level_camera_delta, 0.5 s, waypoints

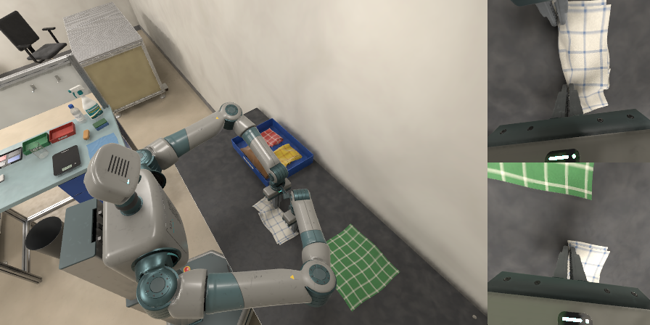R 90 1136 509, -7 100 -4, -86 -8 -51, 6. L 14 1136 640, -6 100 -4, -86 -7 -50, 4. Base. Camera 1150, -10 77 63, 99 13 0

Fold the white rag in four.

R495504496498500502494 L494503497499500503496 B500500500
